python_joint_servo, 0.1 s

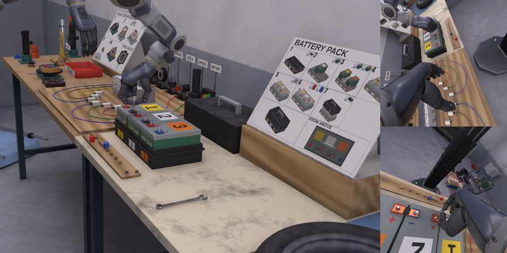R joints 11 82 -125 46 -42 87 39, 469 -117 133, 0 1 -100, -96 29 1, 0, tips 18 36 106, 19 56 107, 7 45 64, -10 42 57, -22 41 52. L joints 68 68 -80 99 85 -88 -47, 420 270 251, -7 25 -97, -25 93 26, 85, tips 15 3 124, 21 -97 125, 4 -97 125, -12 -98 122, -27 -94 107. Torso joints 685. Base. Camera -91 -1344 534, 50 80 -32, 86 -51 6
right.servo_j([0.200, 1.439, -2.188, 0.795, -0.737, 1.520, 0.685])
right.gripper.move(0.000)
right.move_thumb(0.018, 0.036, 0.106)
right.move_index(0.019, 0.056, 0.107)
right.move_middle(0.007, 0.045, 0.064)
right.move_ring(-0.010, 0.042, 0.057)
right.move_little(-0.022, 0.041, 0.052)
left.servo_j([1.191, 1.183, -1.394, 1.730, 1.488, -1.532, -0.823])
left.gripper.move(0.085)
left.move_thumb(0.015, 0.003, 0.124)
left.move_index(0.021, -0.097, 0.125)
left.move_middle(0.004, -0.097, 0.125)
left.move_ring(-0.012, -0.098, 0.122)
left.move_little(-0.027, -0.094, 0.107)
torso.move(0.685)
base.move(0.000, 0.000, 0.000)

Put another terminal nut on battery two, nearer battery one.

right.servo_j([0.101, 1.426, -2.210, 0.699, -0.815, 1.623, 0.483])
right.move_thumb(0.018, 0.039, 0.105)
right.move_index(0.019, 0.054, 0.106)
right.move_little(-0.021, 0.041, 0.052)
left.servo_j([1.191, 1.183, -1.394, 1.731, 1.489, -1.532, -0.823])
left.move_little(-0.028, -0.097, 0.106)
